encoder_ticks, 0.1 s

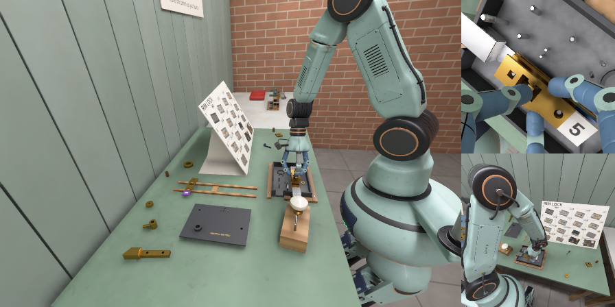R joints 37 18 139 36 36 15, 232 -107 40, -2 35 -94, 9 -93 -35, 23, tips 0 -15 143, 20 8 146, -20 8 146. Torso joints 274. Base. Camera 317 599 524, 21 -85 -49, -98 -21 -6
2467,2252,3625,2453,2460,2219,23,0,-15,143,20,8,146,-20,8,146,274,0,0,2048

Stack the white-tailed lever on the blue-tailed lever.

2467,2261,3626,2466,2452,2203,8,0,-15,143,10,6,142,-11,6,142,274,0,0,2048
